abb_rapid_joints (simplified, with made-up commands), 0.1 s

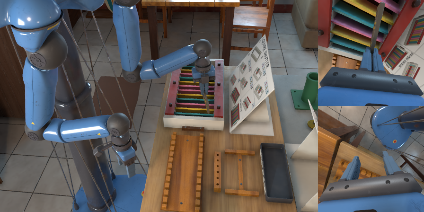R joints -14 -28 137 0 -110 -47, 252 -173 126, 0 0 -100, -88 48 0, 60. L joints 23 -8 126 0 -114 -80, 351 330 145, 6 3 -100, 84 54 6, 7. Torso joints 802. Base. Camera 774 -788 1118, -38 64 -66, 88 47 -6
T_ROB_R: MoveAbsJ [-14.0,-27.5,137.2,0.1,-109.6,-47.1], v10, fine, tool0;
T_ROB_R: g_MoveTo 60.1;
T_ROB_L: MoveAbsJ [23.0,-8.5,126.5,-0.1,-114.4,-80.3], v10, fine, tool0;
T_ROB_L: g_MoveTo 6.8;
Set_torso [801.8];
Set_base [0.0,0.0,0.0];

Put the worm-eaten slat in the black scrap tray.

T_ROB_R: MoveAbsJ [-14.9,-27.4,137.2,-0.1,-109.7,-46.2], v150, fine, tool0;
T_ROB_L: MoveAbsJ [23.6,-8.4,126.3,0.2,-114.3,-80.8], v200, fine, tool0;
T_ROB_L: g_MoveTo 0.0;
Set_base [-0.3,-9.3,-2.5];
